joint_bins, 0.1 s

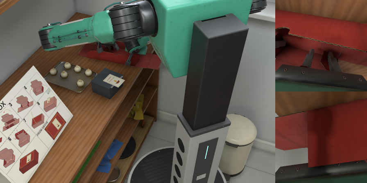R joints 56 1 -106 77 25 -94 129, 547 20 838, 53 -40 -75, 61 80 0, 1. L joints 57 39 -90 82 79 -37 -1, 627 149 850, 23 -46 -86, 68 71 -20, 40. Torso joints 806. Base. Camera -883 567 1999, 68 -25 -69, -35 -94 -1

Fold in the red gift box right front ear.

127 128 128 127 128 129 128 0 128 124 128 124 130 129 126 93 130 128 128 128
